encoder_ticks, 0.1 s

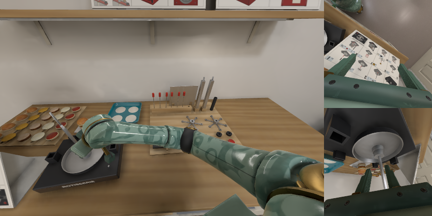R joints 59 0 -65 99 56 -92 60, 473 154 1049, 49 52 -70, -73 69 0, 35. L joints 124 63 -95 50 149 -151 48, 449 601 1245, 0 0 -100, -1 100 0, 110. Torso joints 381. Base. Head -23 39. Camera 131 -32 1429, 72 -30 -63, -38 -92 0
2719,2051,1306,3177,2685,1005,2734,35,3457,2763,962,2615,3741,334,2598,110,381,0,0,2048,1791,2490

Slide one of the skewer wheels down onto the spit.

2693,2132,1313,3277,2690,951,2804,35,3455,2765,963,2619,3739,336,2599,110,381,0,0,2048,1792,2490
